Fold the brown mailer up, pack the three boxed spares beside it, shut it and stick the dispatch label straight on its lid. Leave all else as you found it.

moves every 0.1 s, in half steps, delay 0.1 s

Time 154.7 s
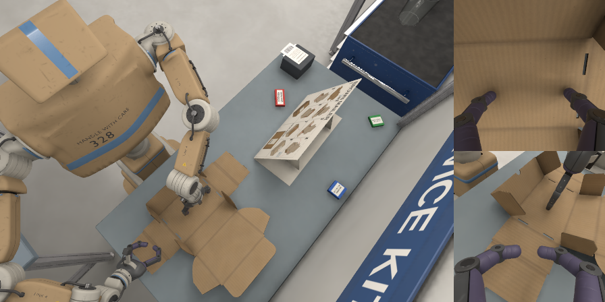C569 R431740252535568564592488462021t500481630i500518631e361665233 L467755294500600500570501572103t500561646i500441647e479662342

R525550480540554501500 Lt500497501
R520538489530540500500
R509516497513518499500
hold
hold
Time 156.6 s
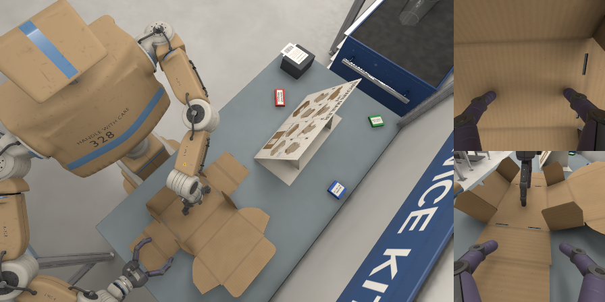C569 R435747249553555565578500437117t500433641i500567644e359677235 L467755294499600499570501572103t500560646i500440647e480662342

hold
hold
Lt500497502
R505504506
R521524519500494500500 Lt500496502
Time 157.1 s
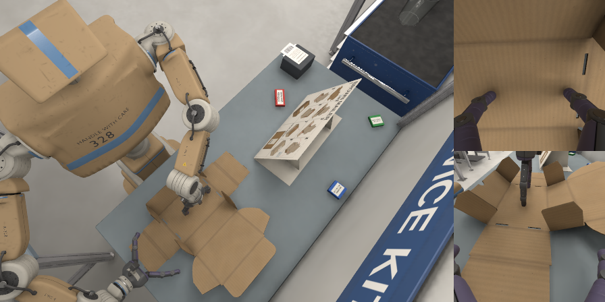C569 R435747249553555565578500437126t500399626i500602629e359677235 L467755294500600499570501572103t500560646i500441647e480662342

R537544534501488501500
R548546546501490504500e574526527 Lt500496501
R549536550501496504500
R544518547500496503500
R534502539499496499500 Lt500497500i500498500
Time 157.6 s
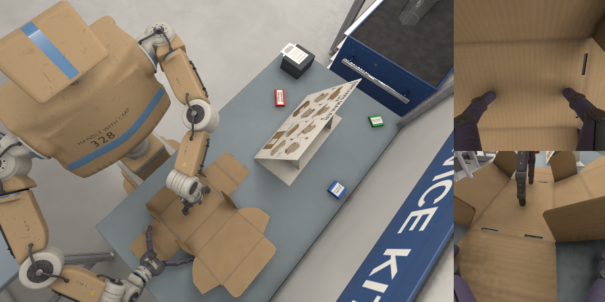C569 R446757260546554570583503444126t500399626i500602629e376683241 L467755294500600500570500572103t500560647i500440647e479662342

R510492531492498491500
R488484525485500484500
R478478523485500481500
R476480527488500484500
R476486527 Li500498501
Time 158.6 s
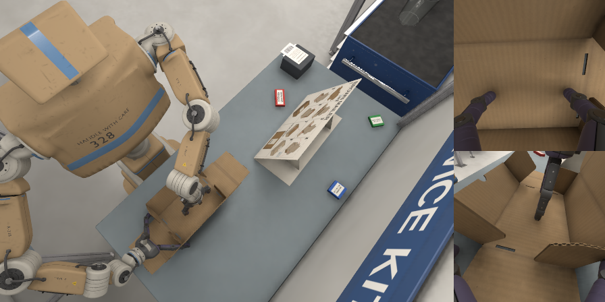C569 R441753270554555564582486444126t500399626i500604627e356684237 L467755294500600500570501572103t500560646i500440646e480662342

hold
Ri500497502 Lt500496502
Ri500496503
R500502508500500500500
R502506514500508500500i500497503
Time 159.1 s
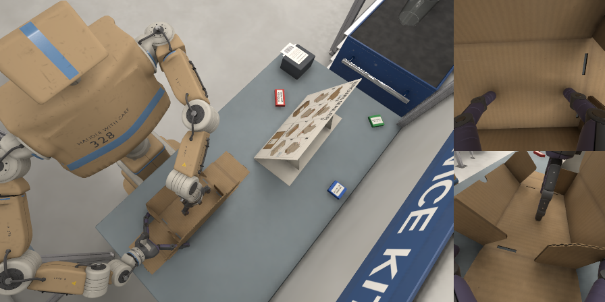C569 R441754270554555563581485443126t500399626i500603628e355685238 L467755294500600500570500572103t500560646i500440646e479662342

R506506521501516499500i500497502 Lt500496501i500498502
R512506524501522499500
R512500522504522502500t500505505i500497502
R504492513510512507500t500502502i500499501 Li500498501
R503484506512502513500t500504503i500495504 Lt500497500i500500501
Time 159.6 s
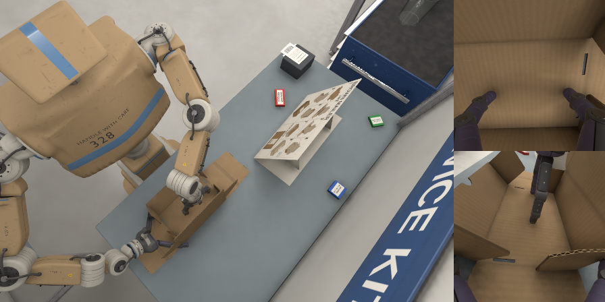C569 R443753273564554555571487430126t500400628i500602629e349688239 L467755294499600499570501572103t500560646i500441647e480662342

R506480500514500515500t500504503i500492506 Lt500494501i500507501
R507480499514500515500t500505503i500489508 Lt500490501i500514501
R507482502t500506504i500488508 Lt500488501i500515501
R506484500504500504500t500507504i500488508 Lt500490501i500513501
R499484496503500503500t500507505i500488508 Lt500492501i500509501
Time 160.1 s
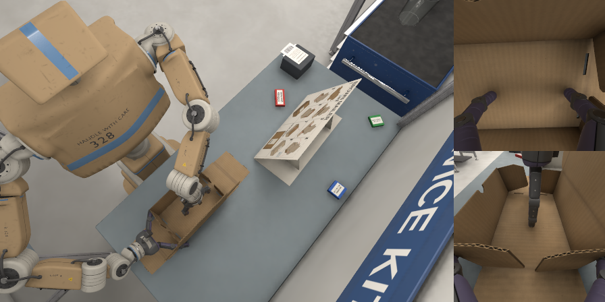C569 R444750272559554559571499430126t500404630i500596632e352686238 L467755294499600499570501572103t500561646i500441646e480662342

R496486490t500507505i500488507 Lt500494501i500506501
R496490493501498501500t500506505i500489507 Lt500495501i500505502
Rt500507505i500489506 Lt500496501i500504502
Rt500512507i500483507 Lt500497501i500503502
Rt500513508i500482508
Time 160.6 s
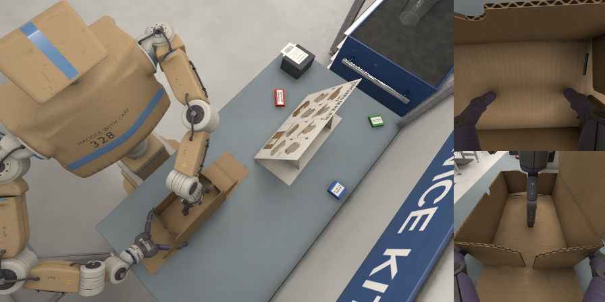C569 R443749270559554560572500430126t500410635i500588638e352685238 L467755294500600500570500572103t500561646i500441646e479662342

Rt500513507i500482507 Lt500498501i500502502
Li500502501
Rt500510505i500483507 Li500501501
hold
L500510508
Ri500483507 L500484508t500498500i500500501
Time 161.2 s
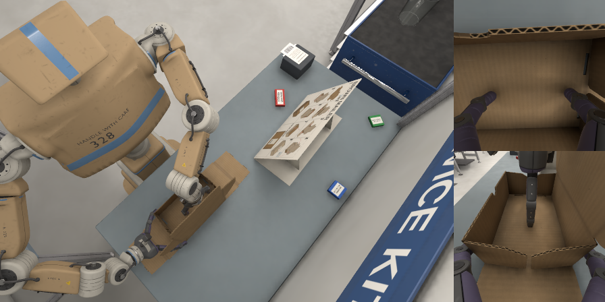C569 R443748270558554561572501431126t500416639i500583639e352685237 L467755294500600500570500572103t500561646i500441646e479662342

Rt500509504 L498450507500500500500t500491500i500511501
L497412503496492504500t500488500i500513500e524440508
Rt500510505 L501394507493486510500i500512500e539426524
L520404530494484511500t500493500i500512494e559428543
L538420555495484513500t500496500i500512489e577442565
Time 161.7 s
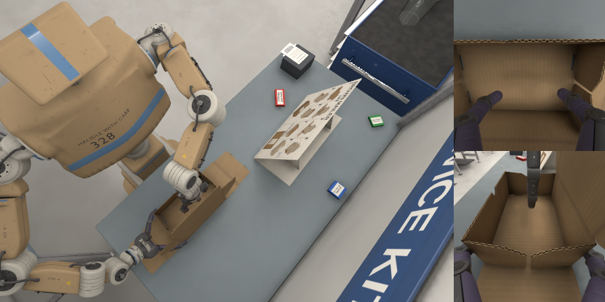C569 R443748270558554561572501430126t500416639i500582640e352685238 L467738295496600496565506576079t500549646i500453646e489648348

L553440577494484514500t500496499i500514485e589464587
L561464586494484514500t500494495i500507491
L563484591495482513500t500492491i500504494
Ri500483507 L562500593495482513500t500490488i500502498
L559514590494484511500t500489492i500502499
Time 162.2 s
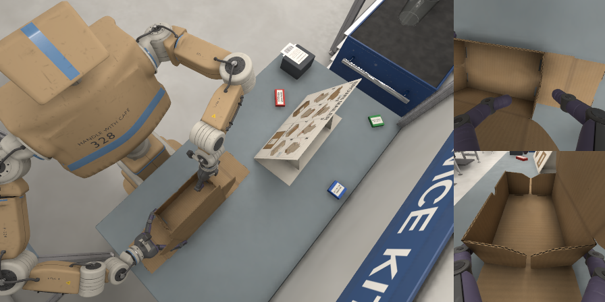C569 R443748270558554561572501430126t500416639i500582640e352685238 L482727315487598489551517584054t500539640i500468632e512645375

R500498503500500503500 L558526588494484511500t500486498i500514494
R503494500504500507500 L552540585495484513500t500503503i500500499
R506488497511500512500 L548552581495484513500t500503498i500498500
R507486496514502515500 L543566572494484511500t500503494
R507486496514500515500 L533578559493484510500
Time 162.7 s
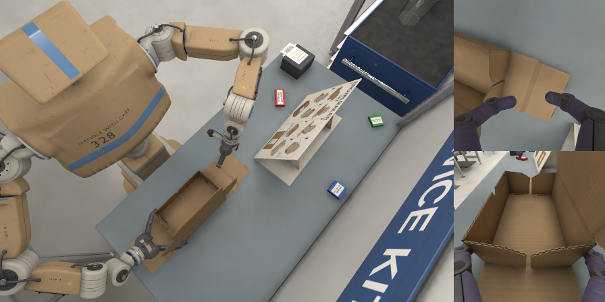C569 R444747270556555563572507431126t500416639i500582640e354684237 L495736335479596481537526589043t500533636i500473629e519653399

R504488496512500513500 L520590539493484510500
R504490496511500512500t500511505i500482507 L507586516494484508500
L489554494497490506500
L475518479
L471502475
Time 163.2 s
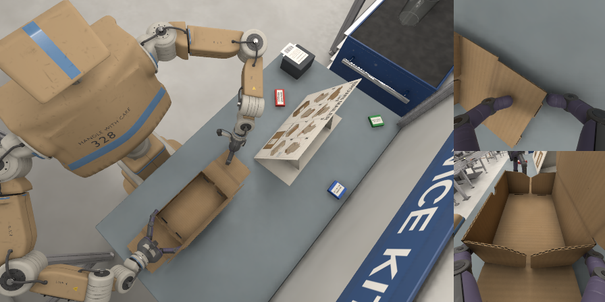C569 R445745269550554568570521431126t500416639i500582640e360682237 L499756342474593473523533592045t500531630i500470630e519666410

L474496478
L482484487i500498502
R497498503500500500500 L492472494499504499500
R493504507495500494500e490498498 L495468494496514496500e503478492
R490510510489500488500 L492462488493522493500i500501500e503474483
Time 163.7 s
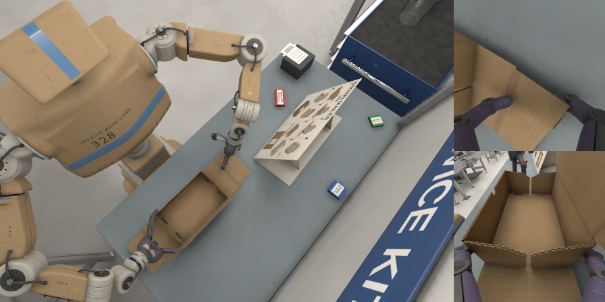C569 R445745269551554567570519431126t500416639i500582640e359682237 L495753338474593473525533591046t500532630i500469631e519664406

R488512511485500484500 L482442475492528491500t500499500i500501499e502470476
R490512510486500485500 L476428465493530493500e501462463
R494510508489500488500 L469426455496532490500e498458445
R494506505492500491500t500507503i500487505 L465436451498532486500e494456429
R497502506t500502501i500496502 L457446445501534483500
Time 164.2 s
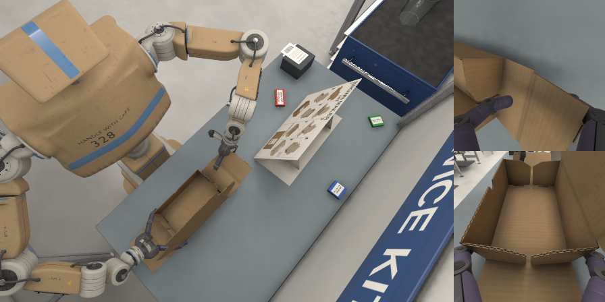C569 R443748270558555560571502430126t500415639i500584639e351684237 L490738330475593474551535579046t500533630i500470630e519654396

Rt500499499i500499500 L455458440503530483500t500497500
Rt500497498i500502499 L455472438506518486500t500497500
L458480438509506489500
Ri500498501 L461490443509500492500
L466498452504500493500
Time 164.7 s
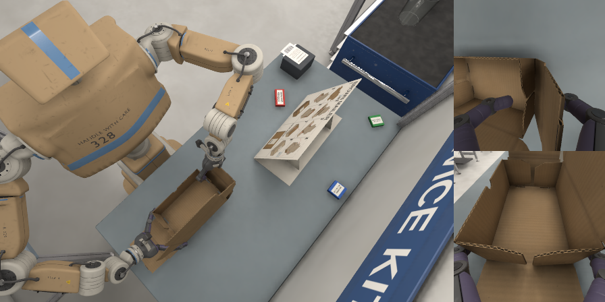C569 R443749270558555560571501430126t500411636i500590636e351684237 L479730314483597483567524570044t500531630i500470630e510647371

Rt500503501i500494503 L473500468502500496500
Rt500503502i500493504 L479500481
Rt500501501i500499501 Lt500499499
Rt500504503i500493504 Lt500497499
Rt500510505i500486507 L499498501
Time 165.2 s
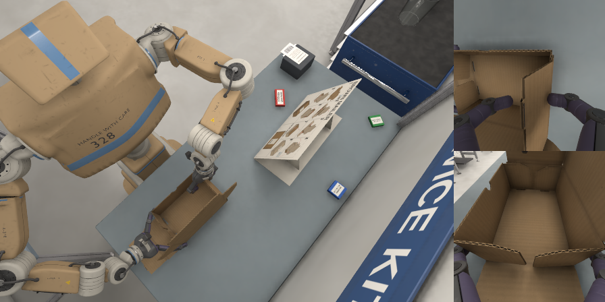C569 R443749270558555560571501430126t500409635i500591635e351684237 L474730307486598485568520571046t500533631i500470630e506647365

Rt500511506i500483508 Lt500496498
Rt500509505i500486507 L508498509t500499504i500490511
Rt500506503 L536498532t500508515i500484516
Rt500504502i500491505 L563502559t500516517e535498561
Rt500502501i500497502 L574516573t500514513e540504575
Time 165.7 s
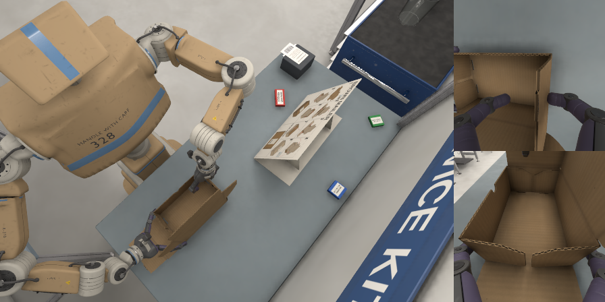C569 R443749270558554560571501430126t500414638i500584639e352684237 L479730311486598485568521570062t500536640i500458642e510647372

Rt500500501i500500501 L572518575t500508504e537508578
Rt500499500i500501500 L570490569t500503500e530492579
Rt500499500i500501500 L570460566499500501500t500499498
Ri500501500 L570454566498500504500t500499498
Rt500501500 L575462569
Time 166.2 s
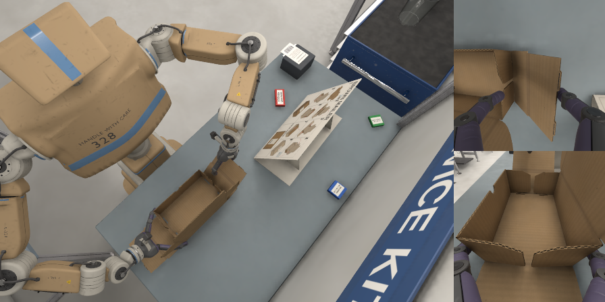C569 R443749270558555560572501430126t500411637i500589637e351684237 L498728329485597483568523570077t500547647i500454646e518645395

Rt500501500i500499500 L575486572499500501500
L568512567499500501500
L550550554497500503500
L531568536e502530517
Rt500504503i500493505 L514544517e500516500
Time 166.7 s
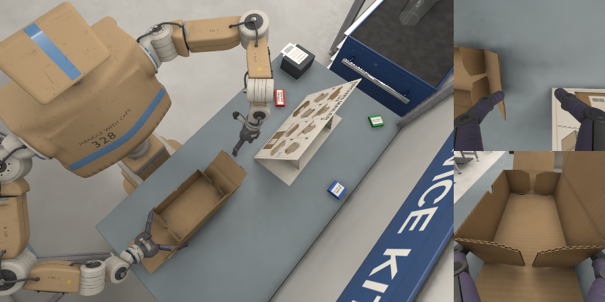C569 R443749270558555560571501430126t500409635i500592635e352684237 L516732345482597481567526570076t500547646i500454646e519649410

Rt500507505i500488507
Rt500509505i500485508 L496500501
Rt500506503i500489505 L497496500
Rt500505502i500493503
Rt500503502i500497502
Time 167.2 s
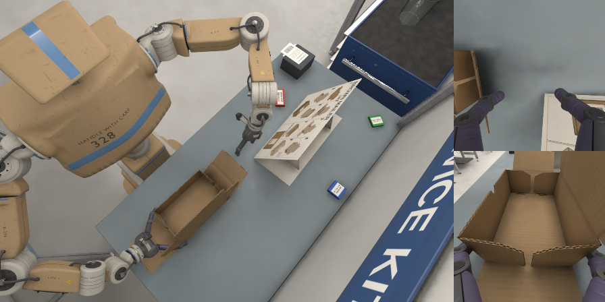C569 R443749270558555560571501430126t500413638i500586638e352684237 L517736346482597481567526570076t500547646i500454646e519650410

Rt500502502i500500501 L499498499
Rt500501501 L502514487501504499500
Ri500499501 L502530473503508497500
Rt500501500i500498501 L488526464
L467512459
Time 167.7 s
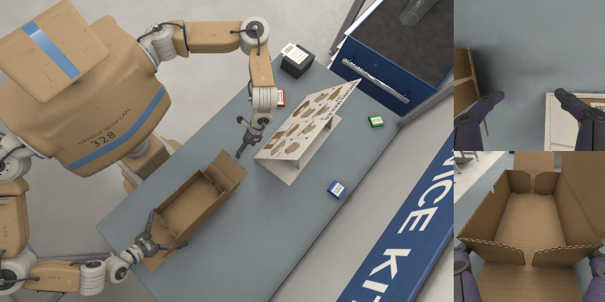C569 R443749270558555560571501430126t500411637i500590637e352684237 L517740342482597483570524568076t500547646i500454646e519652403

Ri500498501 L456492459
Rt500502501 L455474460
L451460456i500499501
L445460453
L442472447500502500500
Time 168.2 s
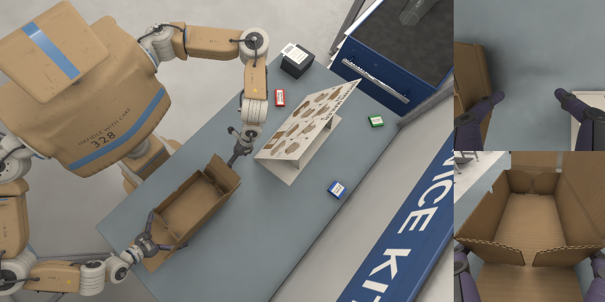C569 R443749270558555560571501430126t500410636i500591636e352684237 L506736330483597483570524568076t500547646i500454647e518650393

L445488450
L455494460503500497500
L467494471507500493500e478488441
L473494476e480486453
L475496479
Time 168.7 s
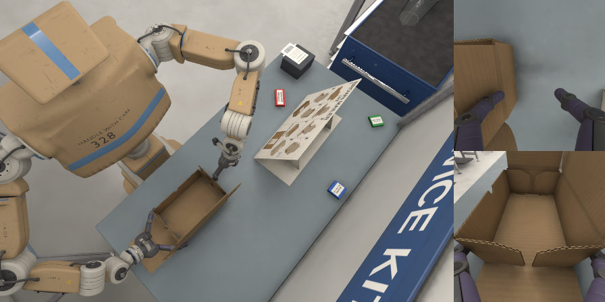C569 R443749270558555560572501430126t500410636i500591636e351685237 L494733319486598487571519568076t500547646i500454647e514648379

L477500481i500499499
L478506482
L479512484i500494499
L481518485499500499500t500497499i500495500
L482520487502500496500t500497500i500501500
